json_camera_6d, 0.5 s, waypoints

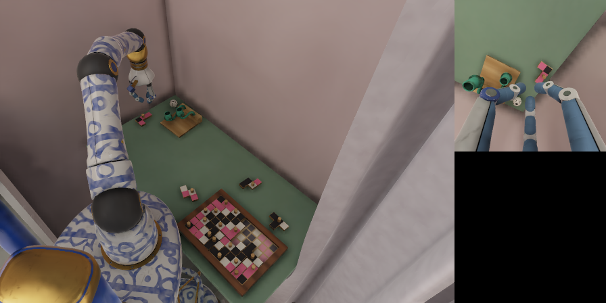R -313 -206 1302, -2 65 76, -73 -53 43, 18, tips 0 -17 146, 15 8 146, -15 9 147. Base. Camera 1784, 3 -64 -77
{"arm": {"position": [-0.313, -0.206, 1.302], "rotation": [-0.685, 0.546, -0.483, -0.728, -0.535, 0.429], "gripper": 0.018, "thumb": [0.000, -0.017, 0.146], "index": [0.015, 0.008, 0.146], "middle": [-0.015, 0.009, 0.147]}, "base": [0.000, 0.000, 0.000]}

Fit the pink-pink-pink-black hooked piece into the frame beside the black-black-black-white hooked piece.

{"arm": {"position": [-0.357, -0.201, 1.357], "rotation": [-0.429, 0.685, -0.590, -0.903, -0.348, 0.253], "gripper": 0.018, "thumb": [0.000, -0.017, 0.146], "index": [0.015, 0.008, 0.146], "middle": [-0.015, 0.008, 0.147]}, "base": [0.000, 0.000, 0.000]}
